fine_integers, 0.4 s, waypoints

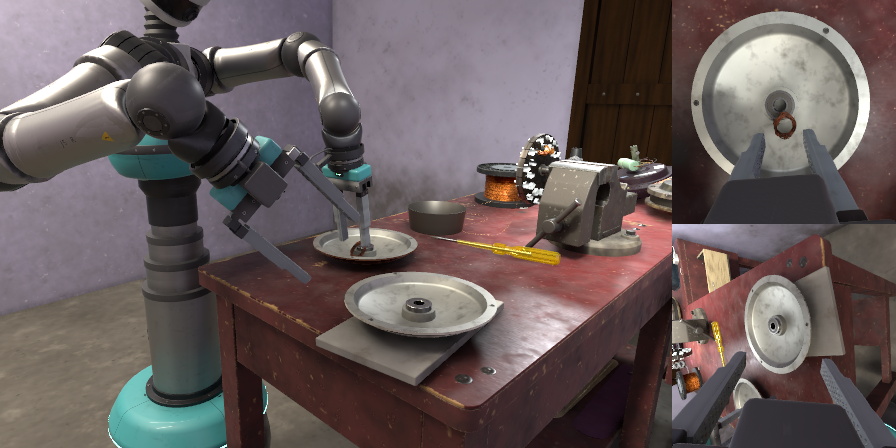R 352 -473 141, 61 36 -70, -61 -35 -71, 80. L 389 -144 48, 11 15 -98, 79 -61 0, 40. Camera 382 -1015 313, -3 96 -27, 100 3 0
35187,-47279,14059,-20831,12082,-4950,8000,38891,-14386,4836,-27349,-13356,-2563,4026

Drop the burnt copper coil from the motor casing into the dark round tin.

35192,-47273,14102,-20824,12086,-4925,8000,39285,-13935,2593,-26952,-13562,-3276,4026
